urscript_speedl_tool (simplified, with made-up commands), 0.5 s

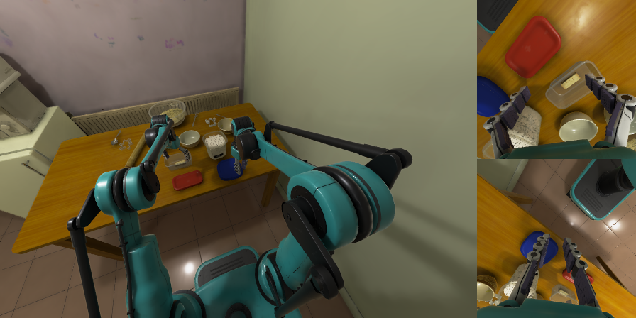R 13 626 457, 0 100 0, -67 0 -74, 30. L -344 698 573, -1 100 1, -99 -1 13, 109. Camera 821, 0 77 63, 100 0 0

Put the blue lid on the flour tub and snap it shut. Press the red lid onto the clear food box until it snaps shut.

right: speedl(in_tool([-0.058, -0.017, 0.064, -0.01, 0.00, -0.69]), a=5)
right: rq_move(189)
left: speedl(in_tool([0.043, -0.042, 0.018, -0.01, 0.03, 0.67]), a=5)
left: rq_move(16)
